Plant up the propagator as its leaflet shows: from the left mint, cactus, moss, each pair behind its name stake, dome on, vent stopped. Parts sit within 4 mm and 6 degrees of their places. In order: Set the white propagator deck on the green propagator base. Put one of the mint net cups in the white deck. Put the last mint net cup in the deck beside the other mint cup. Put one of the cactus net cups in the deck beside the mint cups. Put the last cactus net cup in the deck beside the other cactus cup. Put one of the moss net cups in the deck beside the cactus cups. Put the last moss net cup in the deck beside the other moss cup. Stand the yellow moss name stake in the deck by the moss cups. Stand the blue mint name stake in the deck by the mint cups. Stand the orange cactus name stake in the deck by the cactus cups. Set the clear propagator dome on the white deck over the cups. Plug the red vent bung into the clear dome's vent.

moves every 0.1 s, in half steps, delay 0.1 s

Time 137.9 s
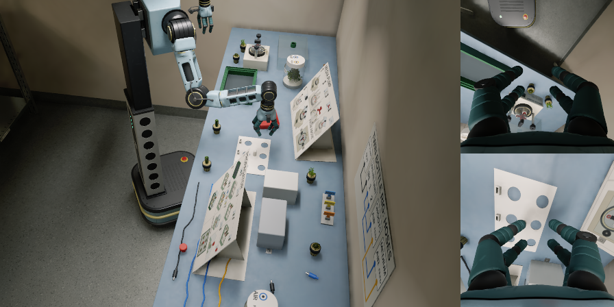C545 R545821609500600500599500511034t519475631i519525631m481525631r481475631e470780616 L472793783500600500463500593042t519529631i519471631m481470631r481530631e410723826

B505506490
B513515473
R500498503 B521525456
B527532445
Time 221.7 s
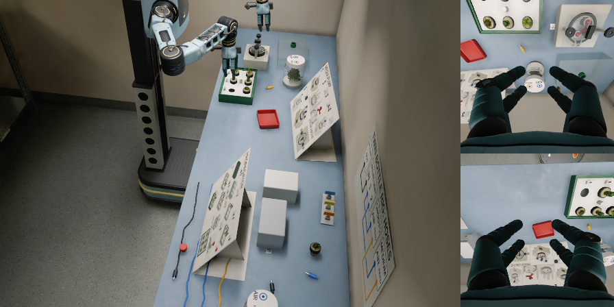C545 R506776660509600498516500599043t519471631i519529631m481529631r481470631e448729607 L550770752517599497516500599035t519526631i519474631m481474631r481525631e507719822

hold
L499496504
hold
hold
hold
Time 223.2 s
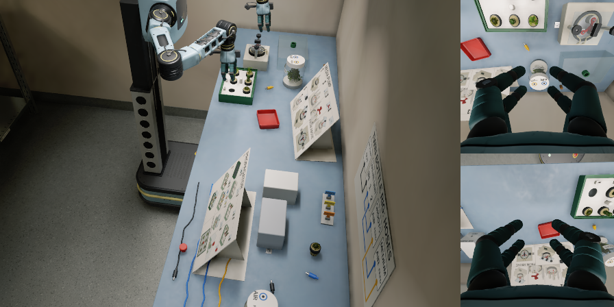C545 R504776650509600498516501599043t519471631i519529631m481529631r481470631e446729597 L549768744517598497515500599035t519526631i519474631m481474631r481525631e505718814

B499464500
B500460500
B499457500
B499454500
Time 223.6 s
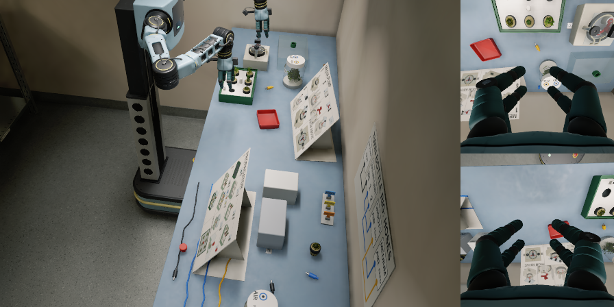C545 R502775635509600498516501599043t519471631i519529631m481529631r481470631e443729581 L547768729517598497515500599035t519526631i519474631m481474631r481525631e502718798

B499451500
B499448499
B498445499
B499443500
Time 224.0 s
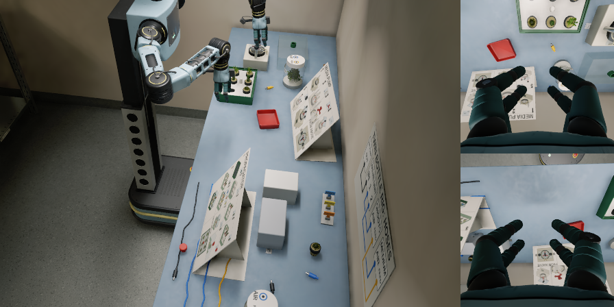C545 R498776613509600498516501599043t519471631i519529631m481529631r481470631e439729560 L543768708517598497516500599035t519526631i519474631m481474631r481525631e498718777

B499441500
B499439500
B498437500
B498435500
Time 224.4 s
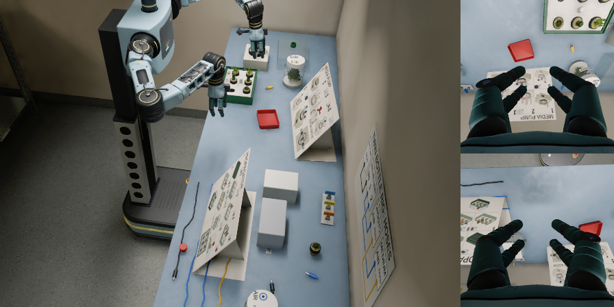C545 R493776588509600498516500599043t519471631i519529631m481529631r481470631e435729534 L538768682517598497516500599035t519526631i519474631m481474631r481525631e494718751

B499434500
B499434500
B498434500
B498433500
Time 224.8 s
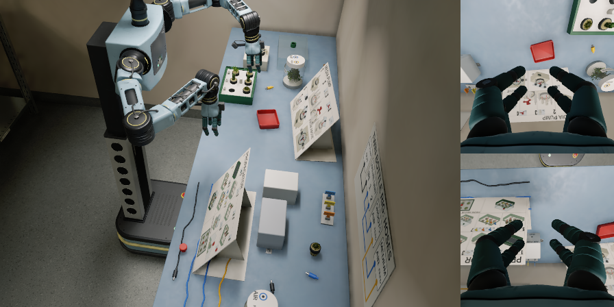C545 R488776559509600498516500599043t519471631i519529631m481529631r481470631e429729506 L533768653517598497516500599035t519526631i519474631m481474631r481525631e489718723

B499433500
B499433499
B498434499
B498435500
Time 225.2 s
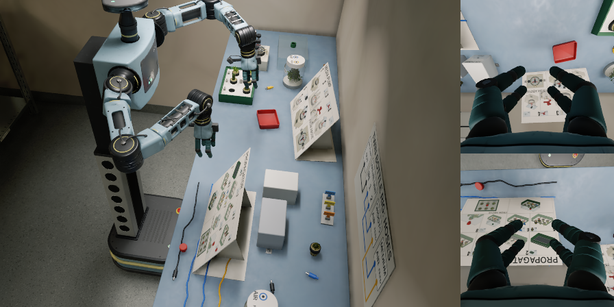C545 R483776530509600498516500599043t519471631i519529631m481529631r481470631e424729477 L528768624517598497516500599035t519526631i519474631m481474631r481525631e483718693

B499436500
B499437500
B499439500
B498441500
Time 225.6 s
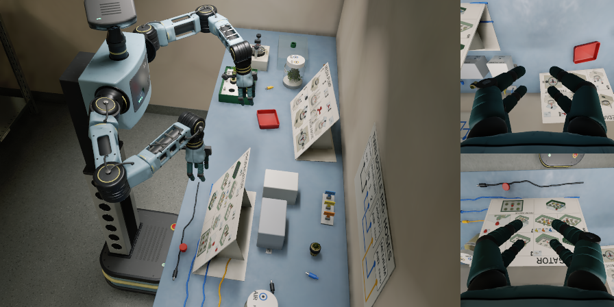C545 R477776501509600498516500599043t519471631i519529631m481529631r481470631e419729449 L523768595517598497516500599035t519526631i519474631m481474631r481525631e478718665

B498443500
B499445500
B499448500
B499451500
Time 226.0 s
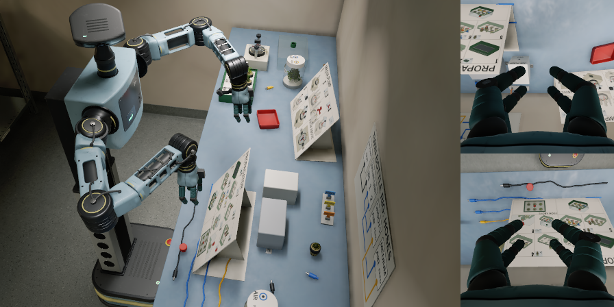C545 R473776476509600498516500599043t519471631i519529631m481529631r481470631e414729423 L518768570517598497516500599035t519526631i519474631m481474631r481525631e474718640

B499454500
B499457499
B499460499
B499464500
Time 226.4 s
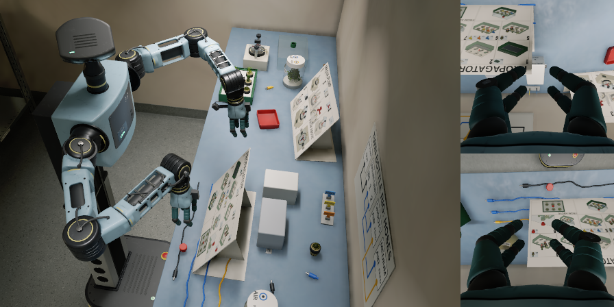C545 R469776456509600498516500599043t519471631i519529631m481529631r481470631e411729403 L515768550517598497516500599035t519526631i519474631m481474631r481525631e470718620

B499468501
B499472500
L498500506 B500476500
B500480500
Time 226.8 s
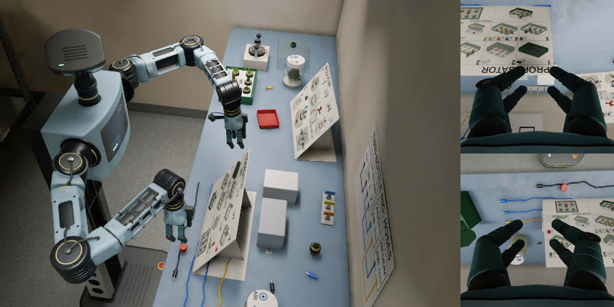C545 R466776441509600498516500599043t519471631i519529631m481529631r481470631e408729389 L512768535517598498516500599035t519526631i519474631m481474631r481525631e467718606

B500484500
B500488500
B500493500
hold
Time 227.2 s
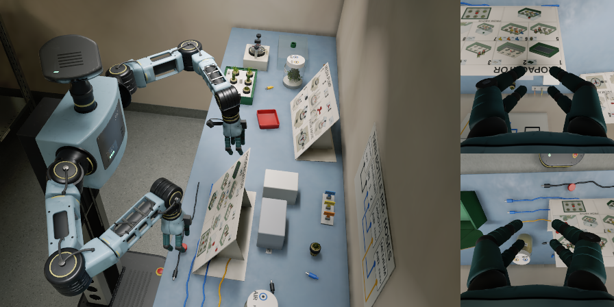C545 R465776434509600498516500599043t519471631i519529631m481529631r481470631e407729382 L511768528517598498516500599035t519526631i519474631m481474631r481525631e466718598

B503499500
B510500500
B519500500
B526500500
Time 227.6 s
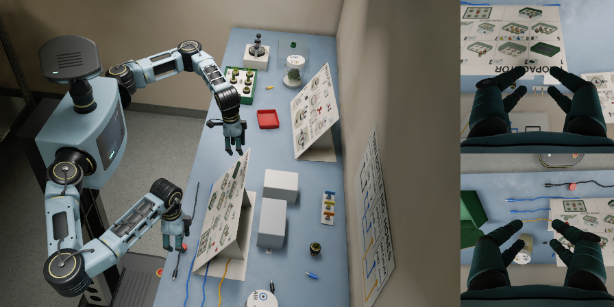C545 R466775434509600498516500599043t519471631i519529631m481529631r481470631e408729380 L511768528518598497516500599035t519526631i519474631m481474631r481525631e468718597

B533500500
B539500500
B545500500
B548500501
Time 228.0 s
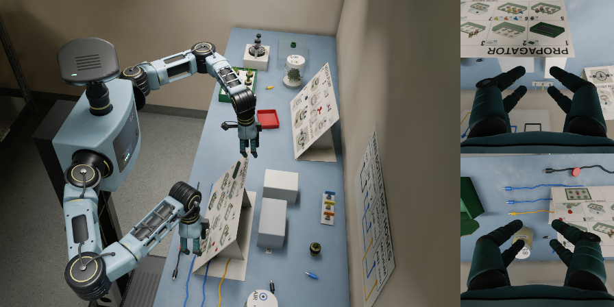C545 R481776431509600498516500599043t519471631i519529631m481529631r481470631e422729378 L526768525517598497516500599035t519526631i519474631m481474631r481525631e482718595

B551501501
B553501500
B553500500
B552500500
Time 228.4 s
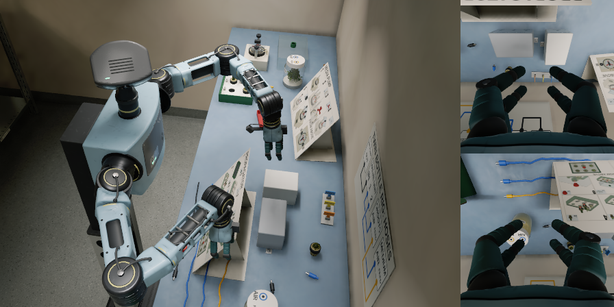C545 R503776428509600498516500599043t519471631i519529631m481529631r481470631e445729375 L548768522517598497516500599035t519526631i519474631m481474631r481525631e504718592

B550500500
B547500500
B543500501
B538500501
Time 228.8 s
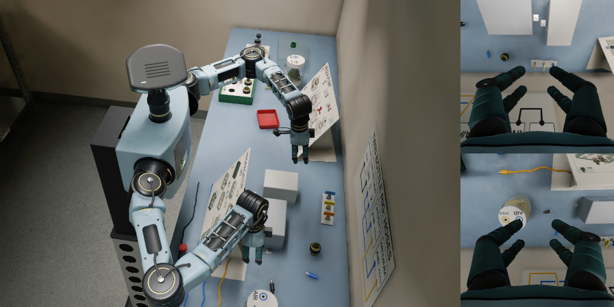C545 R525776425509600498516500599043t519471631i519529631m481529631r481470631e466729372 L570768519517598497516500599035t519526631i519474631m481474631r481525631e526718589

B531500500
B524500500
B517501500
B509500500
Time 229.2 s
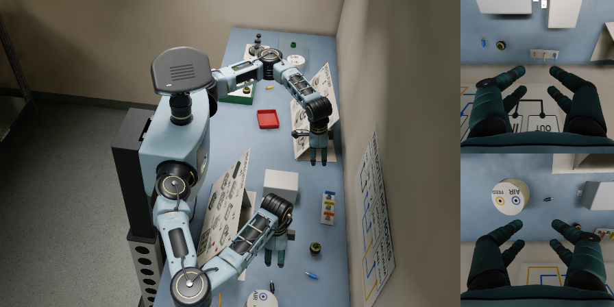C545 R540776422509600498516500599043t519471631i519529631m481529631r481470631e480729369 L585768517517599497516500599035t519526631i519474631m481474631r481525631e540717587

hold
hold
hold
hold
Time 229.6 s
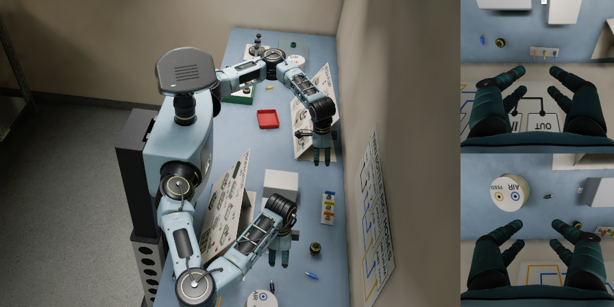C545 R541775422509600498516500599043t519471631i519529631m481529631r481470631e483729369 L586768516517598497516500599035t519526631i519474631m481474631r481525631e542717586

hold
R512512514 L509520505t500496500i500504500m500505499r500496500
R523524528 L515540507
R539540550 L526570512500502500500t500496500r500496500
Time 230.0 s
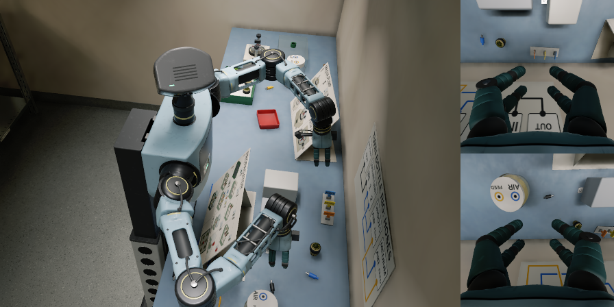C545 R542776422509600498516500599043t519471631i519529631m481529631r481470631e483729369 L587769516517598497516500599034t519525631i519475631m481475631r481525631e542718586

R554554564499500498500 L537594516t500499500i500501500r500499500
R566566577 L545612518500504500500t500496499i500506499m500507499r500493499
R571574582499500496500 L549622519t500499500i500502500m500502500r500498500
R572576585 L549626517499504498500t500495499i500508498m500508498r500492498e509548478
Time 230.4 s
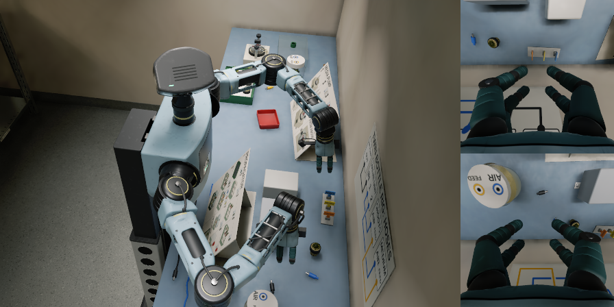C545 R550784431509600498516501599043t519471631i519529631m481529631r481470631e495734375 L592782518516599497517500599027t519521631i519479630m481480630r481521631e543723585

R572576585 L549626517499504498500t500499500i500502500m500502500r500498500e511548470
R572574585502498494500 L549624519499504498500t500500501i500499501m500497501r500502501e510546467
R572576585 L547624518501504498500t500502501
R574576585 L543624517m500496501
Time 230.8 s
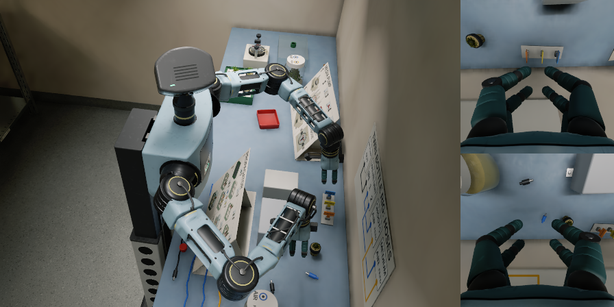C545 R562796444510600498516501599043t519471631i519529631m481529631r481470631e509741386 L601802521516599497519500598020t519519630i519483630m481484630r481517630e544731581

R574576585500500494500 L538620514501502498500
R574576585 L526600510
R571574582 L513576506499502498500
R566572579 L503546503
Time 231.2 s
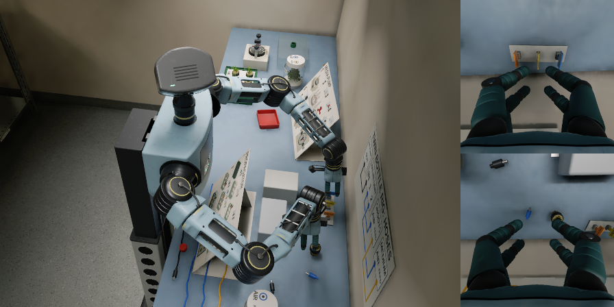C545 R575809458511599498515501599043t519471631i519529631m481529631r481470631e519747401 L607822523516599497520500598023t519520631i519481631m481480631r481520631e545740574

R559570568500498494500
R541564550
R524556530
R511538512
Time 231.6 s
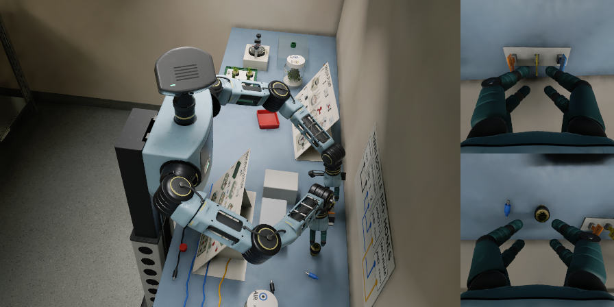C545 R585820470513599497515501599043t519471631i519529631m481529631r481470631e524752417 L608828523517599496521500598023t519520631i519481631m481480631r481520631e545743572

R503520503
hold
hold
hold
